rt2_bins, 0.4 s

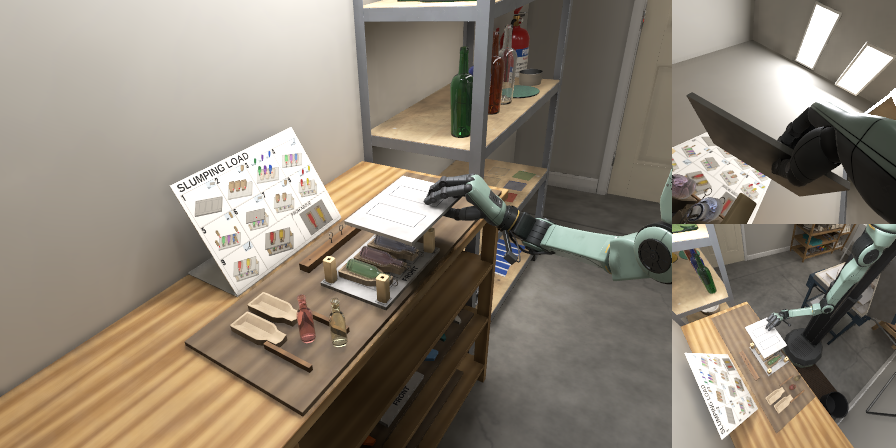R 565 -176 153, 98 13 -17, 16 10 98, 4, tips 20 39 149, 30 63 149, 7 62 148, -14 55 72. Base. Camera 219 786 697, 47 -73 -50, -86 -49 -10

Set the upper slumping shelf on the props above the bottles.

0 150 177 114 129 128 133 255 128 128 128 128 128 128 128 128 128 128 128 128 128 128 128
